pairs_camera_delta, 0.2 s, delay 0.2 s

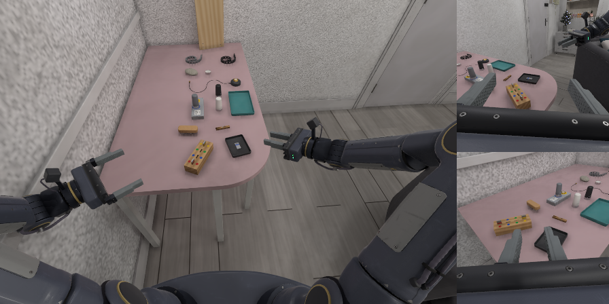R 145 -47 729, -77 -24 59, 59 -63 51, 34. L -279 44 591, 77 -44 47, 63 67 -40, 110. Camera 736, 0 -65 -76

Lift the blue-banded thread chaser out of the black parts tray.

R: position x=-49 y=-15 z=+83 rotation rx=-6.0 ry=+11.0 rz=+6.2 | L: position x=+0 y=+0 z=+0 rotation rx=+0.1 ry=+0.0 rz=+0.0
